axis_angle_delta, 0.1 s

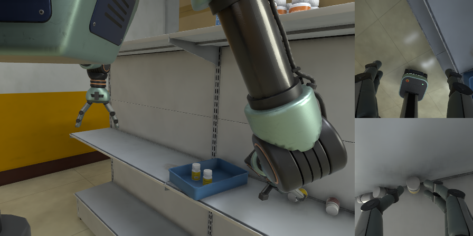R 488 -592 710, 45 -62 -64, 85 51 10, 40, tips 0 -29 145, 12 28 147, -12 28 146. L 677 115 887, -1 5 -100, 19 -98 -5, 126, tips 0 75 145, 12 -74 147, -12 -74 147. Camera -228 -219 1085, 98 1 -18, 2 -100 2

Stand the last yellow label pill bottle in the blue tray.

right position: 0.4 -0.6 -0.9; gripper: 4.0; thumb: 0.0 -0.1 0.0; index: 0.0 0.0 0.0; middle: 0.0 0.0 0.0
left position: 0.0 0.0 0.0
